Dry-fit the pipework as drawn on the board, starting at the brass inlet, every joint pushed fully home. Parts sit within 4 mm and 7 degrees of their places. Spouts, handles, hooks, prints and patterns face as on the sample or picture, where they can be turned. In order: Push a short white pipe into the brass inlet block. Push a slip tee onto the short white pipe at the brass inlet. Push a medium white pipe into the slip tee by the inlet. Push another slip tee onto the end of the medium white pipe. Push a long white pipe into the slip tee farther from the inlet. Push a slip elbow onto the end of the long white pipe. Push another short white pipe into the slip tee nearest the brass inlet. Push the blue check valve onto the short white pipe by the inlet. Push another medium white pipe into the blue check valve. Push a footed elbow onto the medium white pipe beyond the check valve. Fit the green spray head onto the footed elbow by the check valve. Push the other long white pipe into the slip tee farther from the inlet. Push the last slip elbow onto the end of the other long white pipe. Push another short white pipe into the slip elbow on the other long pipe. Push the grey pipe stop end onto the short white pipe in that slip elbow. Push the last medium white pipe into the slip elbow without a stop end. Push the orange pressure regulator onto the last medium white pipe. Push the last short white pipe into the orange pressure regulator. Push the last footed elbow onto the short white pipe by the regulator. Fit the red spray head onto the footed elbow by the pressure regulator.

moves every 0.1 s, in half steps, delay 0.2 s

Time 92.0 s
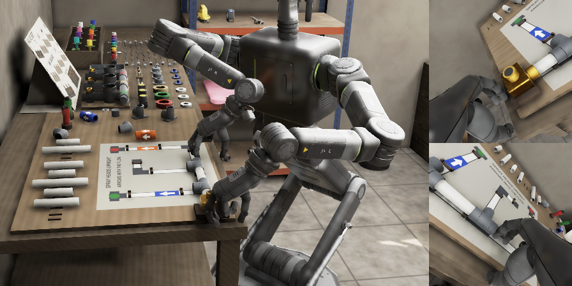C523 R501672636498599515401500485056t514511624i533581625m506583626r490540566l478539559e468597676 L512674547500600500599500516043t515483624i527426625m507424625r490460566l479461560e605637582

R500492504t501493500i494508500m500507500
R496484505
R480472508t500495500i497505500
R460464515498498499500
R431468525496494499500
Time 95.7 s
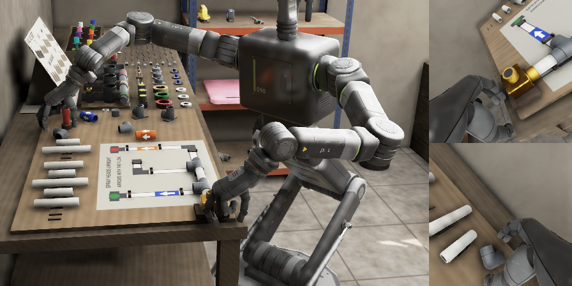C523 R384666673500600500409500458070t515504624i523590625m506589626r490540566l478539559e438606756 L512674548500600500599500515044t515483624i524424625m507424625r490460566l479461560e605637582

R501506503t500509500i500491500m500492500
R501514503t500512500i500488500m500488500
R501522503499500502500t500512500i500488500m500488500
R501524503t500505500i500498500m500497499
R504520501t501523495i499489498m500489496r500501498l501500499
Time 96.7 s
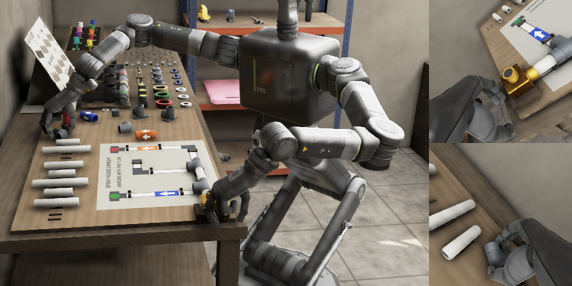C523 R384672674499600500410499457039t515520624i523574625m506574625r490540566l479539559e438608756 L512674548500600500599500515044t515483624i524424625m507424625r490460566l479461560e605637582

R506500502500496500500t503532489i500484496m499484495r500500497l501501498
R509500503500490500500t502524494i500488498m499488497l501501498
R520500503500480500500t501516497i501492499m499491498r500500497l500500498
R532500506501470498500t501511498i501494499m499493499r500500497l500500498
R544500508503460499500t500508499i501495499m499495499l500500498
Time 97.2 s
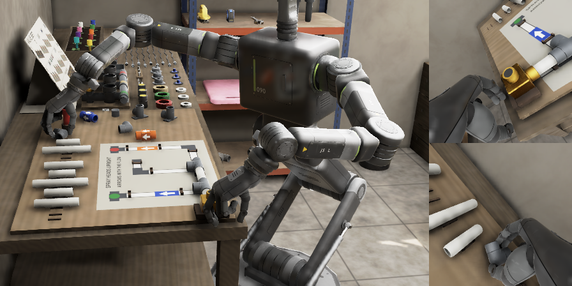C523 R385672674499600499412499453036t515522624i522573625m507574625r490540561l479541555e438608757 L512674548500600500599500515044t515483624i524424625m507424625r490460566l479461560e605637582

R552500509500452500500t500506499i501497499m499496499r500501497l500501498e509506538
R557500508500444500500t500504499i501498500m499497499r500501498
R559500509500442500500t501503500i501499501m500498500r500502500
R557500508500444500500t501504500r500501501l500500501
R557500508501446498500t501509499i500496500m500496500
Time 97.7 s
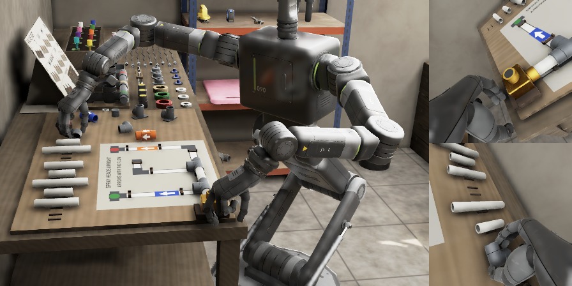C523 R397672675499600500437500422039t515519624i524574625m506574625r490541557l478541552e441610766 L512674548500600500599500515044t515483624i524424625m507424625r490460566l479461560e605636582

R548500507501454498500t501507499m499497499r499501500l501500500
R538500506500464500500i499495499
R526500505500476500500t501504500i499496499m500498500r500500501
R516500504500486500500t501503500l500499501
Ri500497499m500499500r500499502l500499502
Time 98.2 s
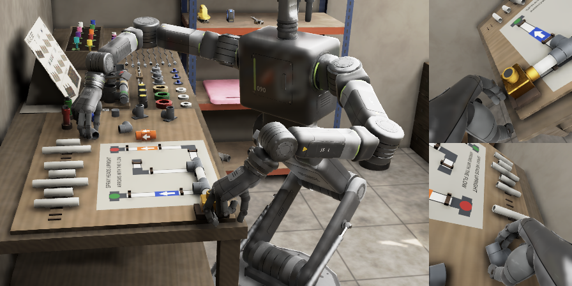C523 R409673677499600500473500404038t515520624i524574626m506573625r490543558l479541553e443613771 L512674548500600500599500515044t515483624i524424625m507424625r490460566l479461560e605636582

R504498501500498500500t501503500i500498500r500499502l500499503
R502498501t501502500r500499503
Rl501500502
Ri500499500
Rt500501500r500500499l500500499
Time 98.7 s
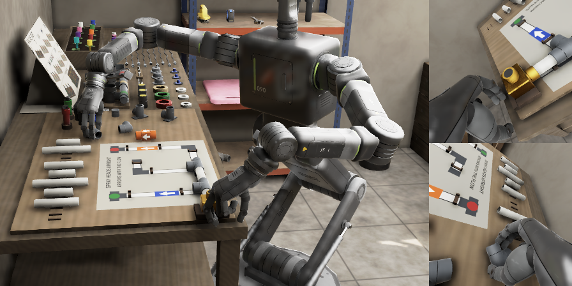C523 R410673677499600500478500403038t516520625i523573626m506572625r490541561l478540556e443613772 L512674548500600500599500515044t515483624i524424625m507424625r490460566l479461560e605636582

Rt500499500i500501500m500501500
Ri500502500m500502500
Rt500498500i500503500m500503500
Rt500497500i500503500m500503500
Rt500494500i500506500m500507500r500500502l500500502
Rt500493500i500506500m500507500l501499502
Rr500499503l501499503
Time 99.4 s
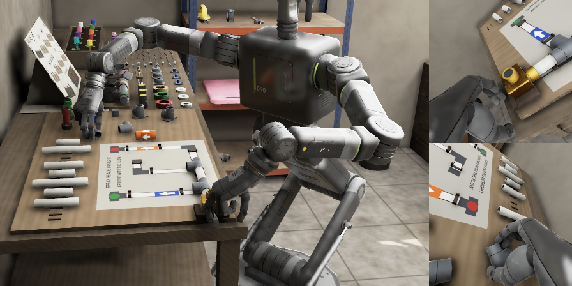C523 R410673677500600500477500403044t516517625i524577626m506576625r490541561l478540555e443613772 L512674548500600500599500515044t515483624i524424625m507424625r490460566l479461560e605636582

Rt499498499r500500502
Rr500500502l500500502
Rr500500502
R502496501
R502492501
R503482499
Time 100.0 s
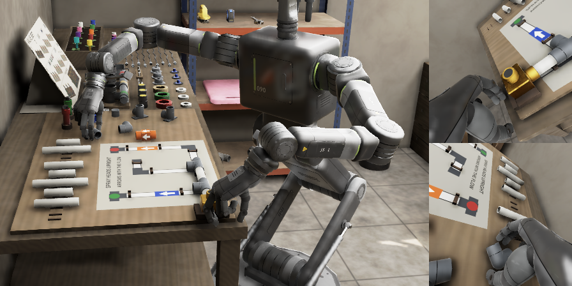C523 R410673677500600500477500403056t515511624i524582626m506582625r490540565l478539559e443613772 L512674548500600500599500515044t515483624i524424625m507424625r490460566l479461560e605636582

R501464496500498500500
R499450487500494500500
R488452464500486500500e486474458 Le499500497
R480464439500480500500
R473478424500474500500
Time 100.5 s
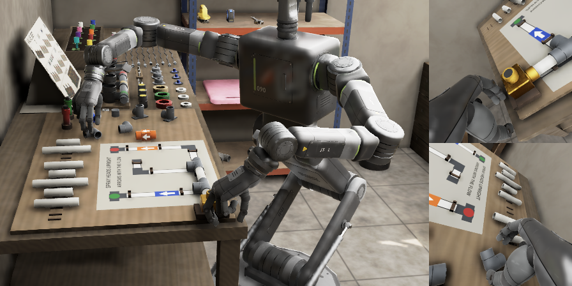C523 R409665675500600500480500402056t515511624i524582626m506582625r490540566l478539559e443612771 L512674548500600500599500515044t515483624i524424625m507424625r490460566l479461560e605636582

R475488418500472500500
R474498420500470500500
R477506425500472500500
R481516437500478500500
R486522452499484502500
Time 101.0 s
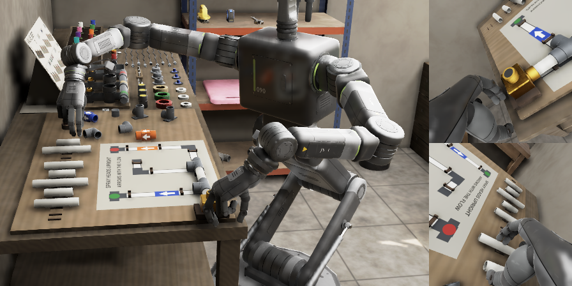C523 R402662655500600500505500400056t515511624i524582626m506582625r490540566l478539559e437608749 L512674548500600500599500515044t515483624i524424625m507424625r490460566l479461560e605636582

R493520474499490502500e499512457
R497514490e499504478
hold
R502500501498500499500
hold
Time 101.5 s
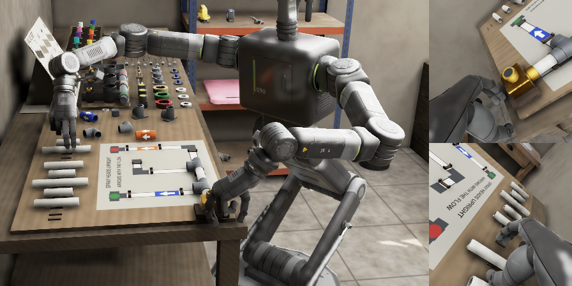C523 R399667646500600501515501401056t515511624i524582626m506582625r490540566l478539559e435612734 L512674548500600500599500515044t515483624i524424625m507424625r490460566l479461560e606637581

R501500503500500500500
Rt500503500i500498499m500497500
R501504503t500509500i500492499m500492500
R502512501t500512500i500488500m500488500
R500522500t500511500i500489500m500488500
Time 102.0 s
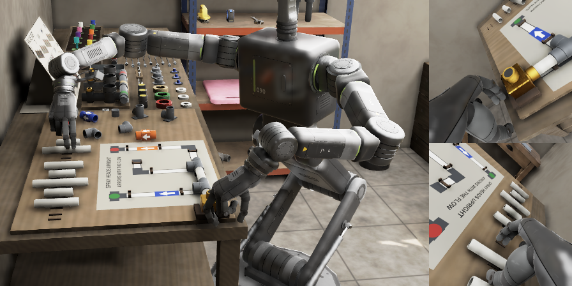C523 R399667646500600500515500401053t515513624i524581625m506580625r490540566l478539559e435612733 L512674548500600500599500515044t515483624i524424625m507424625r490460566l479461560e606637581

R499526502t500510500i500489500m500488500
R501522503t500509500i500490500m500495500
R501514503499500502500t500508500i500496500m500495500
Rt500502500i500497500m500497500
Rt501507498i499495499m500496499
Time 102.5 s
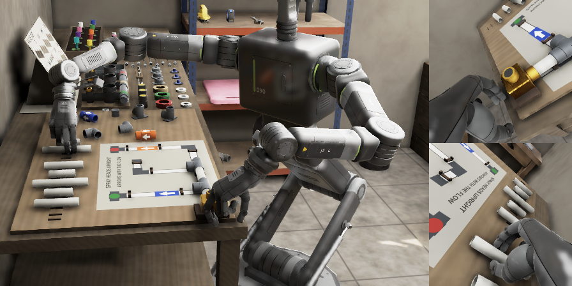C523 R399673646500600500515500401021t515529624i524563625m506565625r490540566l478539559e435615733 L512674548500600500599500515044t515483624i524424625m507424625r490460566l479461560e606637581

Rt503528488i498484494m499486493r500500498l500501498
Rt506544475i496476489m499478487r500500497l501500497
Rt506543475i496476489m499478488l501501497
R501500503t507541477i498475489r500500497l501501498
Rt508541476i502474488m504477488r500500497l501501498
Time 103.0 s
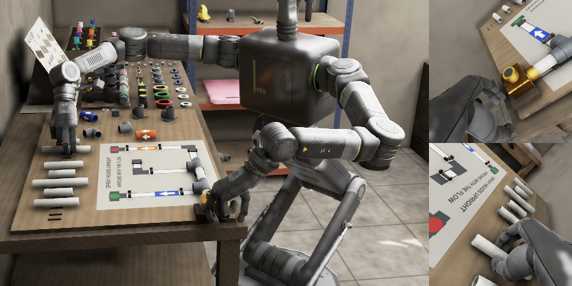C523 R399674646500600500515500401014t514533623i518562625m502562624r490540563l479539557e435615733 L512674548500600500599500515044t515483624i524424625m507424625r490460566l479461560e606637581

Rt506538479i498476489m503478489l500500498
R503492503t504533484i495481493m502482492r500500497l500500498
R507484503502502501500t502526489i494485495m498486494l500500498
R518470503500506500500t502520493i493491497m496490496r500501497l500501498
R530456499500514500500t503512497i497493498m498493497l500501498
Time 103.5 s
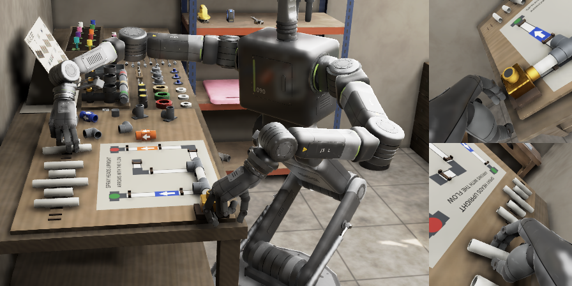C523 R399673646500600500515500401014t514532623i527559625m509563625r490540560l479540554e435615733 L511674548500600500599500515044t515483624i524424625m507424625r490460566l479461560e605637581

R552458498500526500500t503508498i498495498m500495498e506454536
R572470497500536500500t503506499i499496499m500496499r499501499l500501499
R585484500500542500500t502509498m500496499
R590492499500544500500t502515496i499493498m499494498r499501499
R592494498500544500500t502520493i498490496m499491496r500501499e509464510
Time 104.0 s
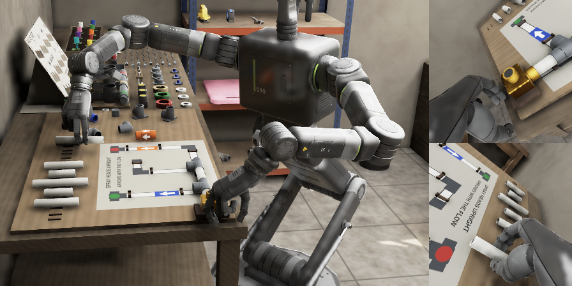C523 R411665646499600501494500400017t515530624i524561625m507562625r490541557l478542551e436606741 L512674548500600500599500515044t515483624i524424625m507424625r490460566l479461560e606636582

R593496496500544500500e504482500
R593498496500546500500i498488496m500490496e501492485
R591498496500546500500t502520493r500501500
R589498497500546500500t503523492i498486496m499488495
R589496497500546500500i498487496m499489495
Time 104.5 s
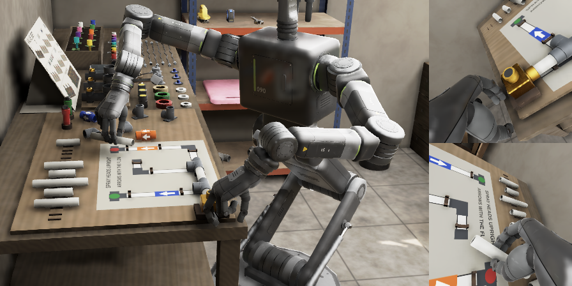C523 R434665645499600501456501410015t515531624i524561625m506562625r490542556l478542551e438598744 L512674548500600500599500515044t515483624i524424625m507424625r490460566l479461560e605636582

R589498497500546500500t502521493i498488496m499490496
R589498497500546500500t502518494i498489496m500492496
R589498497500546500500t502515495i499491497m500493497e525468405
R591498497500546500500t501513496i499492497m500494498
R590500499500546500500t501512497i499493498m500495498
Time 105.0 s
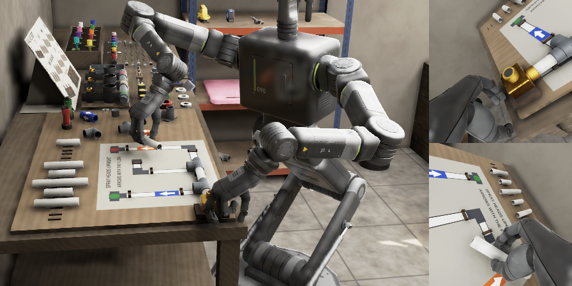C523 R457665644498600502424500435015t515531624i524561625m506561625r490543556l478542551e440593729 L512674548500600500599500515044t515483624i524424625m507424625r490460566l479461560e605636582

R590500499501546498500
R586504498503544499500t502514496m500494498
R582506498502542501500t502513496
R568514500500536500500e550504418
R553520501500528500500t501511497m499495498e541508436
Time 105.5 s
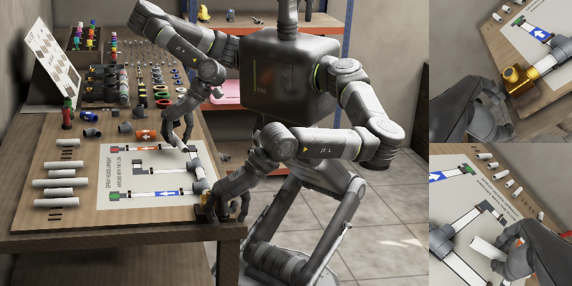C523 R480665643499600503405500469016t515530624i524561626m507562625r490543556l478542551e450588702 L512674548500600500599500515044t515483624i524424625m507424625r490460566l479461560e605636581

R529520502501516498500i499494498
R512516502
R499508502m500495498
hold
Rt501512497i499493498
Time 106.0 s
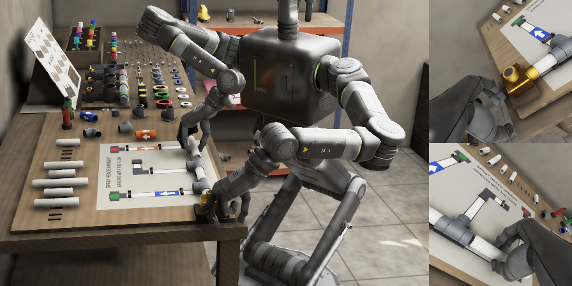C523 R489670642500600503401500486016t515530624i524561626m506562625r490543556l478542551e458590688 L512674548500600500599500515044t515483624i524424625m507424625r490460566l479461560e605636582

R501498503
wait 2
R498498506
Rt501510497
Ri499494498
Rm500496498
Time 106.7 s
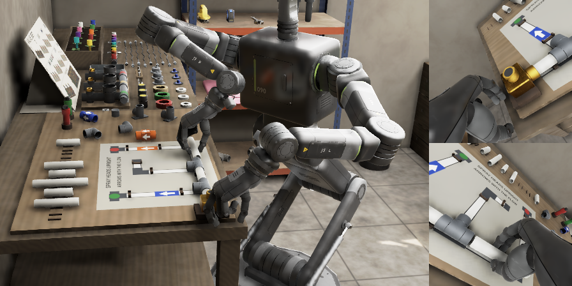C523 R489670642500600503401500486016t515530624i524561626m506562625r490543556l478542551e458590688 L512674548500600500599500515044t515483624i524424625m507424625r490460566l479461560e605636582

R499500502t502511497
Rt502514497i498493498m500494498
R499500502500502500500t502516495i498492497m499493497
R499502502502504501500t502517495
R499506502504506501500t502514496m500494498
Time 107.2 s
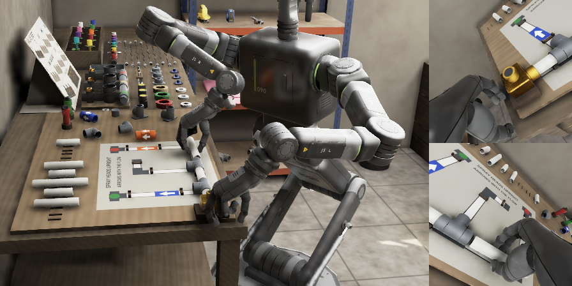C523 R489671642500600503401500486016t515530624i524561625m507562625r490543556l478542551e458591688 L512674548500600500599500515044t515483624i524424625m507424625r490460566l479461560e605636582

R499506502t502513497i499492498
R499504502502504501500
R499502502t501512497i499493498
R500500500t501510497i499494498m499496498
R500498496t501507498i499495499m499497499
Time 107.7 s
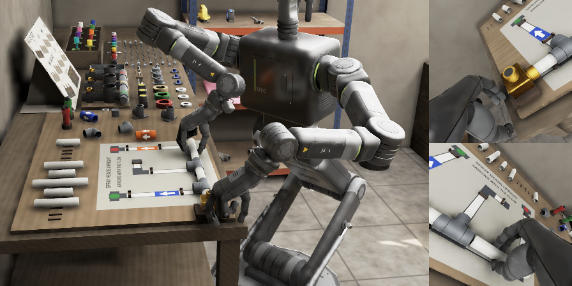C523 R489672642499600505401500489016t515530625i524561626m507562625r490543556l478542551e459592687 L512674547500600500599500515044t515483624i524424625m507424625r490460566l479461560e605636582

R500498494t501506498i499496499m499498499
R503498493500502500500t501505499i499497499r500499502l501499502
R503498493500504500500t500505499m500499499r500499503
R501498492500504500500t501508498i500496498m500498499l500499502
R501498492t503511497i500495498m500497499r499500500
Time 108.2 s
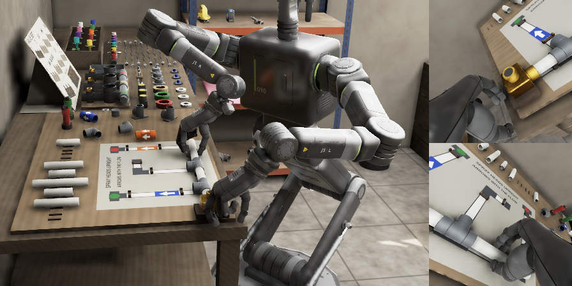C523 R489672641499600506400500490017t515529624i524561626m506562625r490543557l478542551e459592686 L512674548500600500599500515044t515483624i524424625m507424625r490460566l479461560e605636582

Rt504514496i499494498m500495498r500501498l500500499 L499498502
Rt505517495i498492497m500493497
R500496504t505518494i498491497m500492497r500501498l500501498
R500496506t505519494i499490497
Rt505520494m500491497
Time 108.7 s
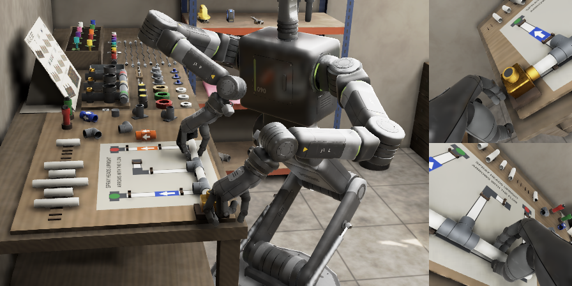C523 R489672640499600507400500492016t513530624i523561625m506562625r490543557l478541552e460593685 L512674548500600500599500515044t515483624i524424625m507424625r490460566l479461560e605636582

R499498504t504520493i499489496r500500499
Rt504519494i498490497m499492497
Rt503516495i498491497m499493497
Rt502508498i499496499m499497499 L499494502
Rt500501500i501500500m501500500 L499490502
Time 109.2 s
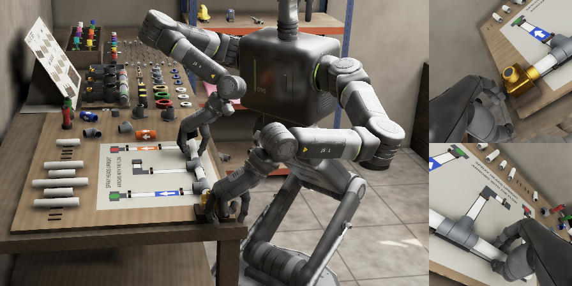C523 R489672640499600506400500492015t515531624i524561625m507561625r490543556l478542551e460593685 L512674548500600500599500515044t515483624i524424625m507424625r490460566l479461560e605636582

Rt500499500i500501500m501501500 L500482504
Rt500499500i500502500m501502500 L500472504
R499496502t500498500i500502500m500502500 L501460503
R499492502t500498500i500503500m500503500 L499452502
R501484503t501493500i500508500m499508500r500498503l501498502 L499450502
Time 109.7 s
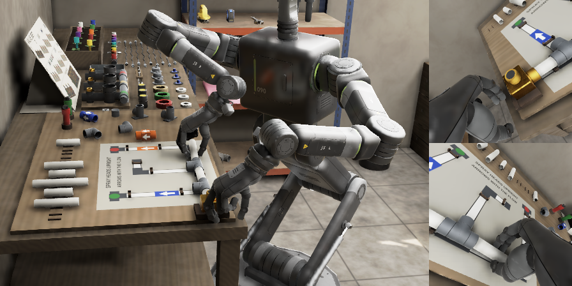C523 R489672640499600506400500492019t514528624i524562626m507563626r490543556l478542551e460593685 L512671548500600500599500515044t515483624i524424625m507424625r490460566l479461560e605635581

R501474503t501495500r500498506l500499503 L499454504
R501464503r500498506l501498506 L500464504
R499456504r500500503 L501476503
R499456504r500500502l500500502 L499486502
R501460503r500500502l500500502e504474512
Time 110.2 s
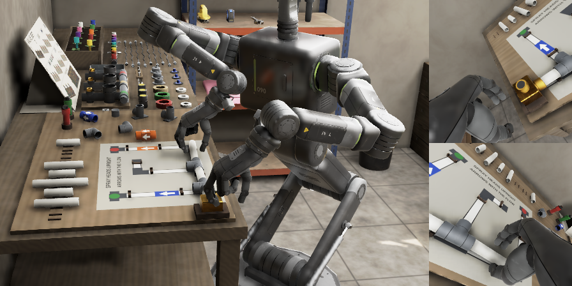C523 R489668640499600506400500492033t515523624i524571626m506571626r490541561l478540554e460590686 L512660548500600500599500515044t515483624i524424625m507424625r490460566l479461560e604631581

R501468503
R499478502r500500502 L501498503
R499488502r500500502l501500501
hold
Rl500500501
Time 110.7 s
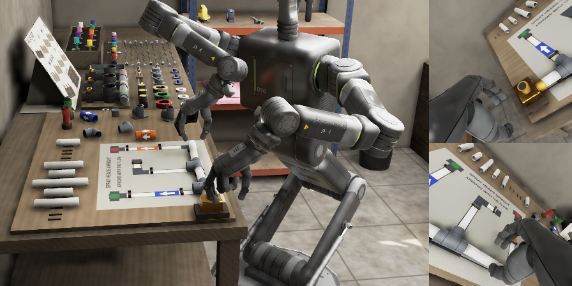C523 R489659640499600506400500492034t515522624i524571626m506572626r490541564l478539558e460585689 L512659548500600500599500515044t515483624i524424625m507424625r490460566l479461560e603631580

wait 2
B500501498
B499502493
B499503486
B498504477
B498506469
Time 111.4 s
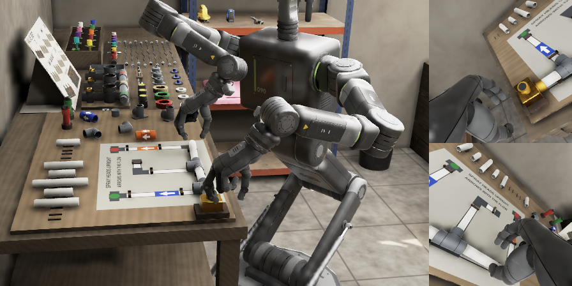C523 R489658640499600506400500493034t515522624i524571626m506572626r490541566l478539559e460585690 L511659548500600500599500515044t515483624i524424625m507424625r490460566l479461560e603631580

B497508462
B496510455
B496511448
B496512442
B496513436
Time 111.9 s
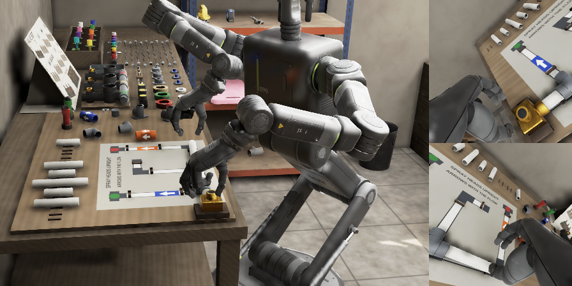C523 R485658648500600506400500505034t515522624i524571626m506572626r490541566l478539559e463585701 L496659554500600500600500503044t515483624i524424625m507424625r490460566l479461560e591631575

B495515431
B494516425
B494516422
B494517419
B494518417
